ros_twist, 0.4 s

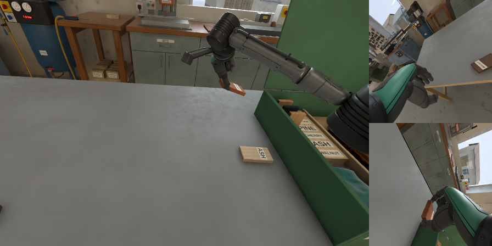R 662 -371 954, -10 -47 -88, 98 -22 1, 32, tips 15 15 124, 15 78 125, 6 45 63, -10 42 56, -22 42 51. L 355 499 971, 13 3 -99, -98 -13 -13, 35, tips 15 -22 124, 21 -72 125, 4 -71 125, -13 -72 122, -28 -74 109. Base. Head -20 26. Camera 193 -31 1206, 71 -31 -63, -33 -94 8

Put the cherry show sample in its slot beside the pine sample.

right_twist: {linear: {x: -0.109, y: 0.021, z: 0.045}, angular: {x: 0.37, y: -0.15, z: -0.55}}
right_gripper: {position: 0.016}
right_thumb: {thumb_x: 0.000, thumb_y: 0.000, thumb_z: 0.000}
right_index: {index_x: 0.000, index_y: 0.000, index_z: 0.000}
right_middle: {middle_x: 0.000, middle_y: 0.000, middle_z: 0.000}
right_ring: {ring_x: 0.000, ring_y: 0.000, ring_z: 0.000}
right_little: {little_x: 0.000, little_y: 0.000, little_z: 0.000}
left_twist: {linear: {x: 0.000, y: 0.000, z: 0.000}, angular: {x: 0.00, y: 0.00, z: 0.00}}
left_gripper: {position: 0.035}
left_thumb: {thumb_x: 0.000, thumb_y: 0.000, thumb_z: 0.000}
left_index: {index_x: 0.000, index_y: 0.000, index_z: 0.000}
left_middle: {middle_x: 0.000, middle_y: 0.000, middle_z: 0.000}
left_ring: {ring_x: 0.000, ring_y: 0.000, ring_z: 0.000}
left_little: {little_x: 0.000, little_y: 0.000, little_z: 0.000}
cmd_vel: {linear: {x: 0.000, y: 0.000}, angular: {z: 0.000}}
head: {pan: 0.00, tilt: 0.00}
